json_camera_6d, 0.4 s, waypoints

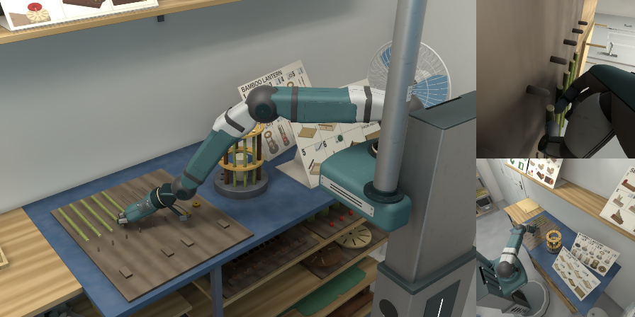R -341 182 1540, -49 23 84, -78 31 -54, 6, tips 17 32 106, 18 62 108, 6 43 74. Base. Camera 1764, -2 -88 -48
{"arm": {"position": [-0.341, 0.182, 1.540], "rotation": [0.387, 0.922, -0.030, -0.782, 0.311, -0.541], "gripper": 0.006, "thumb": [0.017, 0.032, 0.106], "index": [0.018, 0.062, 0.108], "middle": [0.006, 0.043, 0.074]}, "base": [0.000, 0.000, 0.000]}

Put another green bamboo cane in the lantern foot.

{"arm": {"position": [-0.340, 0.183, 1.540], "rotation": [0.386, 0.922, -0.027, -0.779, 0.310, -0.544], "gripper": 0.000, "thumb": [0.018, 0.037, 0.106], "index": [0.019, 0.053, 0.108], "middle": [0.006, 0.043, 0.074]}, "base": [0.000, 0.000, 0.000]}
